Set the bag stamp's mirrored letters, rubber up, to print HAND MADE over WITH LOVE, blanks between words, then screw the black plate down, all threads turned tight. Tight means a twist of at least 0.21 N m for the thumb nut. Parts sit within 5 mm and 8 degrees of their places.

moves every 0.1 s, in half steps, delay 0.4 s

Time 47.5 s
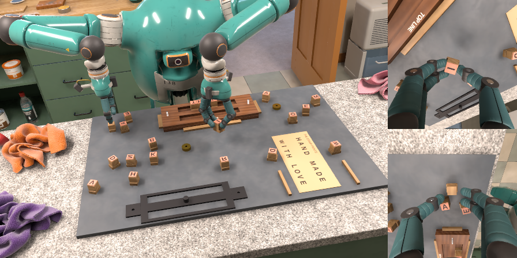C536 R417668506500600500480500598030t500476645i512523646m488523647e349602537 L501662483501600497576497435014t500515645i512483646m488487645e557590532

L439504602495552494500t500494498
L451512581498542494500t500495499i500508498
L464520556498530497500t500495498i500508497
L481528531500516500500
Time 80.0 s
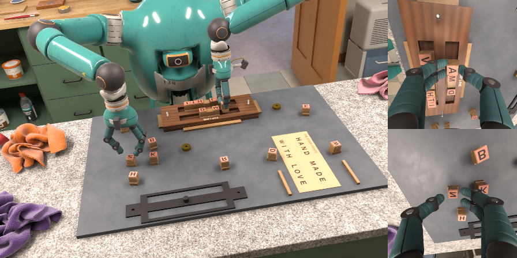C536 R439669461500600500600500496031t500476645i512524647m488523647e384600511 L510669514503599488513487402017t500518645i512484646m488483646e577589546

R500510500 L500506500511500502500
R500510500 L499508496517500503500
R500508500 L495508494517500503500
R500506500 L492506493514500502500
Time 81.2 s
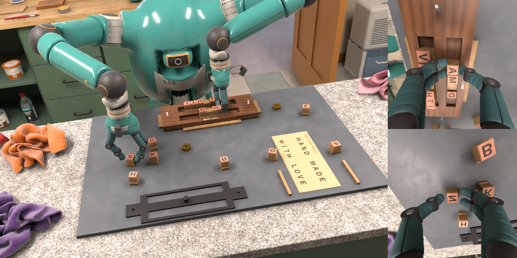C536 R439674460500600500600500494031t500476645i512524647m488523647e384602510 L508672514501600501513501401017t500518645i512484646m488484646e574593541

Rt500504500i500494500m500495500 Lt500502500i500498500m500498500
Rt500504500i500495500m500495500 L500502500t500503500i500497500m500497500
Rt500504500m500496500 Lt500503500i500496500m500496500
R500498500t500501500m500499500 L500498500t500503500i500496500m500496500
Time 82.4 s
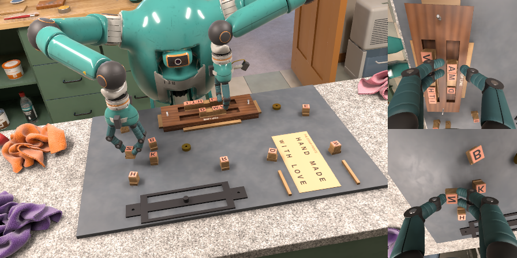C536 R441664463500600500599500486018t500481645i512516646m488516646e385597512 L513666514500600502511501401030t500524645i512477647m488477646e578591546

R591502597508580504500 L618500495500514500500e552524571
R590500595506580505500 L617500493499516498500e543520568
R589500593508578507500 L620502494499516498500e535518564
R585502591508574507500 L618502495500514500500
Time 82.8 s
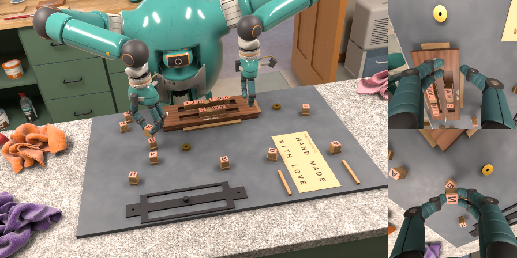C536 R456661478499600503584503446018t500482645i512516647m488516646e390591512 L533665512500600501502501400030t500524645i512477647m488477646e588593556

R570510575505562506500 L605502494500512500500
R551522552504544505500 L586506496499512498500
R526528525501524502500 L552514496499508498500
R509528508 L525520497499504498500
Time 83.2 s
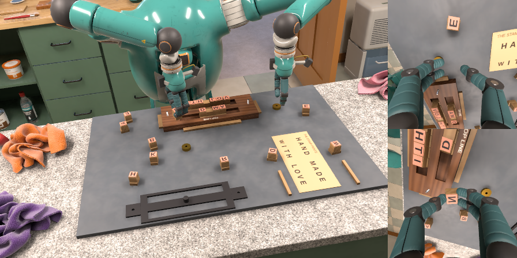C536 R476661499498600509541509409018t500482645i512516647m488516646e405584513 L559665511499600501491501400030t500524645i512477647m488477646e598598571

R500518500 L507516500
R499506498502500499500
hold
hold
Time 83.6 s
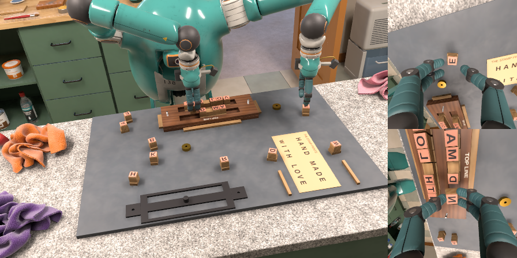C536 R485667509498599511514512402018t500482645i512516647m488516646e416582514 L575668510499600500484500401030t500524645i512477647m488477646e602602579

hold
R503502498 L499502498
R506506498 L500506497
R509508498 L502508499
R506508498 L500508500
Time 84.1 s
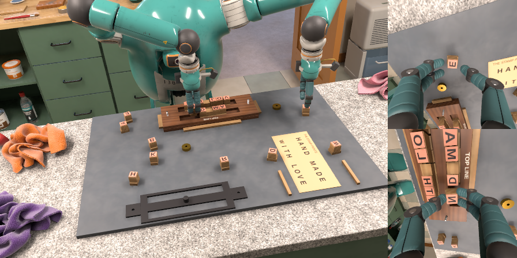C536 R485667509498599512514512402018t500482645i512516647m488516646e416583513 L575669510500600500484500401030t500524645i512477647m488477646e602602579

R503508498 L500508500
R502506496 L500508500
R500506493 L500508500
R499506496494500499500 L500508500
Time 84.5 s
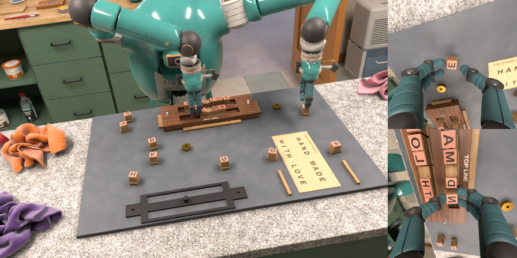C536 R486669508498599512514512402018t500482645i512516647m488516646e417584513 L575670510500600500484500401030t500524645i512477647m488477646e602602579

R500508500488500497500e501482512 L500508500
R501508504482500496500 L500506500
R503506508483500497500 L500506500
R506504508486500498500 L499506498
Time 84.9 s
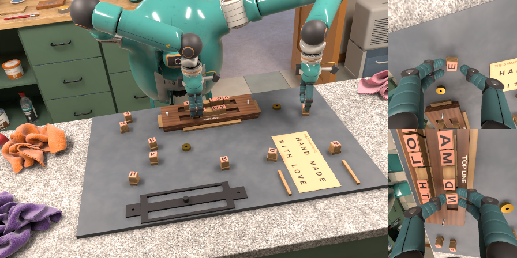C536 R487670508499599511514511402018t500481645i512516646m488516646e418585512 L575672510500600500484500401030t500524645i512477647m488477646e602603578

L499508498
R504502502 L500506500
hold
hold
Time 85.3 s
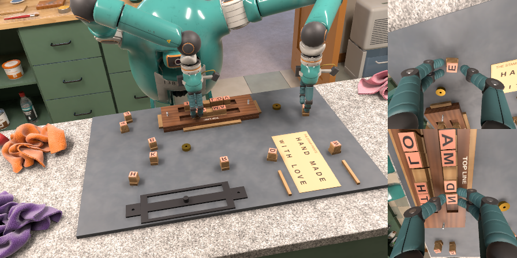C536 R487672509501600499515499401018t500481645i512516646m488516646e419580515 L575673510500600500484500401030t500524645i512477647m488477646e602603578

hold
Rt500505499i500496499m500496499 L501506502t500496500i500505500m500505500
Rt500501500i500499500m500499500 L501510502500502500500
Rt500499500i500501500m500501500 Lt500496500i500505500
Rt500498500i500503500m500503500 Lt500496500i500505500m500505500
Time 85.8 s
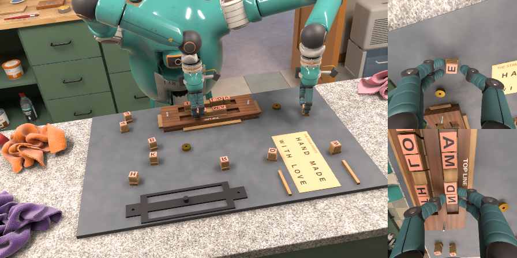C536 R488672509501600498515498401018t500481645i512516646m488516646e420580516 L575674510500600500484500401030t500524645i512477647m488477646e602603578

Rt500496500i500504500m500504500 Lt500496500i500505500m500505500
R500498500i500504500m500504500 L500498500t500499500i500501500m500501500
R500486500i500505500m500504500 L500486500t500496498i500503498m500502498
R494470499500502500500m500503500 L498468501t500492497i500506498m500505498
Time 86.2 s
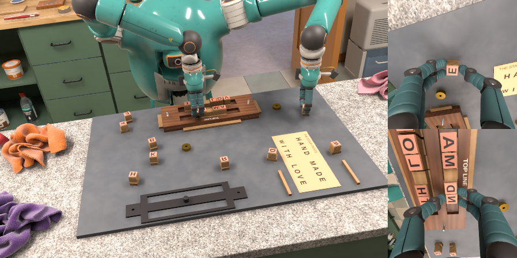C536 R488672509501600498515498401020t500480645i512517647m488517647e420580516 L575675510500600500483500401022t500520645i512481647m488481646e602604578

R476464498500514500500 L486444505500498500500t500491496i500507497m500506497e497480510
R453468497500532500500t500499500 L470430510497494500500t500491497m500507498
R416480495500556500500m500501500e421484511 L440446520494490499500i500507498
R387496492502574499500e391496511 L413478530496486501500
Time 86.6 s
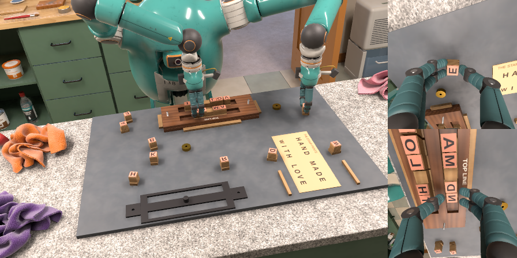C536 R487669509501600498514498401029t500476645i512522647m488522647e419579516 L575672510500600500483500401019t500519645i512483646m488483646e602603579

R373500490502584499500e374510514 L395492533496484501500
R370500489501586502500e369526518 L389498535493482500500
R368500490501588502500e369536528 L389500538493482500500
R373500490501586502500e375536540 L390500537494482502500
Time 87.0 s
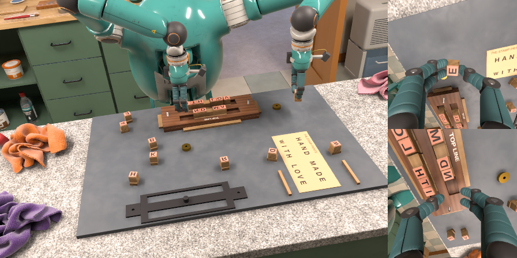C536 R471664508501600499476499403031t500476645i512523647m488523647e402575519 L563662514500600497490497401018t500518645i512483646m488483646e601599580

R384502491501578502500 L392500535494482502500
R402506493501566502500 L396502535494484502500
R439514495501540502500 L414510529497486502500
R473520497501518502500 L438520521497490502500
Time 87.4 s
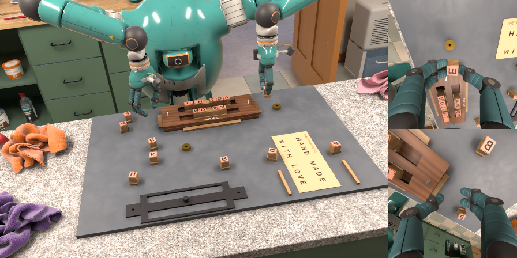C536 R446664506501600499427500431031t500475645i512523647m488523647e380580523 L542661521501600492501492400018t500518645i512483646m488483646e599596575

R494516499 L469528508498494501500
R500506500498502501500 L490530503
L498518501
L500506500
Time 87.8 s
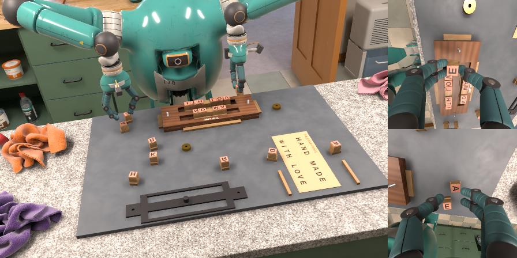C536 R428667504500600500406500466031t500475645i512523647m488523647e361587532 L521663528502599488513488402018t500518645i512483646m488483646e589590559

Le502494506
hold
hold
L501500502498500501500
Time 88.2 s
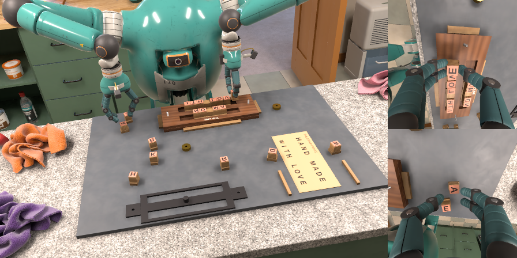C536 R428668504500600500406500467031t500475645i512523647m488523647e361587532 L519668529502599488514488402018t500518645i512483646m488483646e588592557

R500504497 L498504501497500502500
R498506494502498499500 L496508498497500502500
R498506494 L493508498
R498506494500498500500 L490504497498500501500
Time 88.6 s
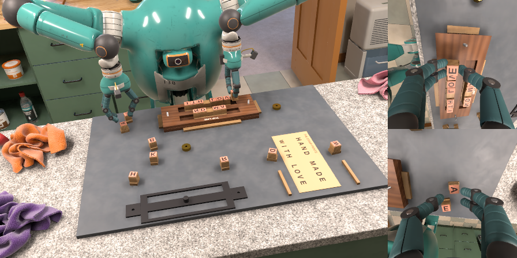C536 R428668504500600500406499467031t500475645i512523647m488523647e362587532 L519667529501599488514488402018t500518645i512483646m488483646e588591557

R500506493500496500500 L492504499
R500506493 L496508501
R499508496 L500508503
R499510498 L499506506
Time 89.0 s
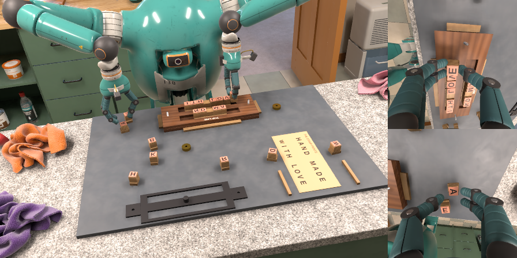C536 R427669503500600500406500466031t500475645i512523647m488523647e362587531 L518669528500599486514486402018t500518645i512483646m488483646e587592556

R500510500 L499506506504500499500
R500508500 L498508501512500499500
R500510500 L501508494519500499500
R500510500 L503508490520500500500e488500487
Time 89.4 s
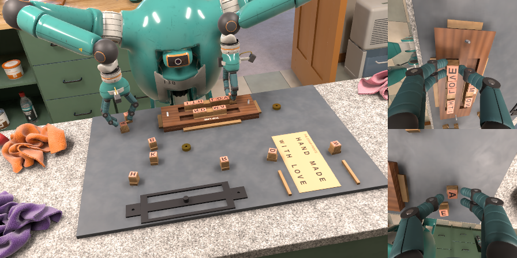C536 R427671502500600500407500465031t500475645i512523647m488523647e362588531 L517670529500599486514486402018t500518645i512483646m488483646e587592555

R500510500 L502506493514500499500e490498490
R500508500 L500502497
R500506500 L499502498
hold
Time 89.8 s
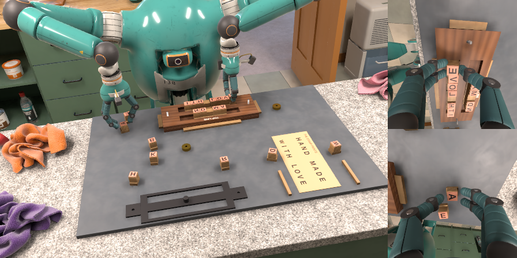C536 R427673502500600500407500465031t500475645i512523647m488523647e362589530 L518672528501600497514497401018t500518645i512484647m488483646e585593553

hold
Rt500501500i500499500m500499500 Lm500506498
R500502500t500505500i500494500m500495500 Lt500496499i500503499m500503499
R500506500498502501500 Lt500501500i500499500m500499500
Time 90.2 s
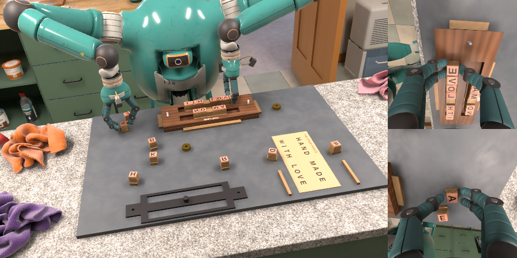C536 R427674502500600500407500465031t500475645i512523647m488523647e362589529 L518672528501600500514500401018t500518645i512484647m488483646e585593552

Rt500505500i500494500m500495500 Lt500502500i500498500m500498500
R500502500500500500500t500505500i500495500m500495500 Lt500503500i500497500m500497500
Rt500501500i500498500m500499500 Lt500504500i500496500m500496500
R500496500t500504498i500496498m500497498 L500498500t500503500i500496500
R500484500t500508497i500493497m500494498e500488507 L500484500t500502500i500496500m500497500
R503468500500498500500t500509496i500493497m500493497 L503470498500502500500t500501500m500498500
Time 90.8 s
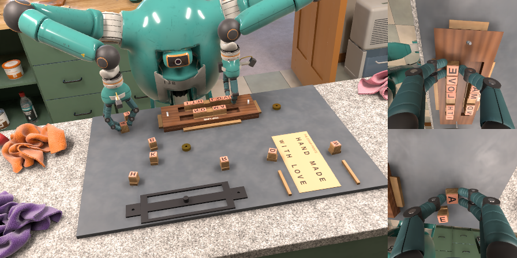C536 R427675502500600500406499465021t500480645i512518647m488518647e362589529 L518672528501600500514499401021t500520645i512482647m488482646e585593552

R514446502500490500500t500509497i500493498m500493498 L516464485500510500500t500501500
R532434503503476500500 L535468469500520500500
R570450508506448501500 L555480447500532500500t500501500m500499500
R604476510507422500500 L575494427502544499500
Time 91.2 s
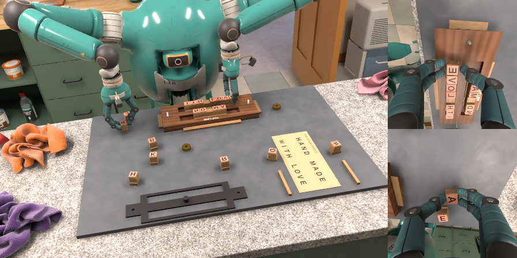C536 R427673502500600500406500465018t500482645i512516646m488517646e362588530 L518670528501600499514499401028t500523645i512477647m488478646e585592553

R626494512509408498500e612486440 L585502417502552499500
R631500512510402497500e619496442 L587502416500554500500
R631500515511402494500e618510448 L585500417500554500500
R625502514511406492500e614522456 L585500417499556498500
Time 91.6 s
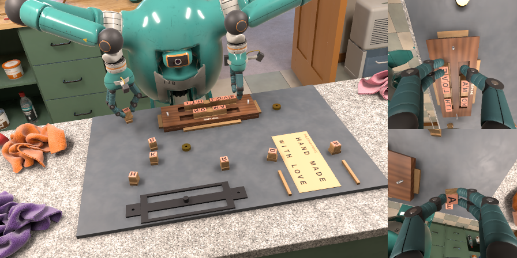C536 R435662503500600501415501447018t500482645i512516647m488517646e368584528 L524665521501600499499499400030t500524645i512476647m488477646e588593557

R602510509508424491500 L585500417499556498500
R573520508505444494500 L585500417499554498500
R538528504502470496500 L583500417499554498500e485514469
R513528500 L584500415499556498500e477512462
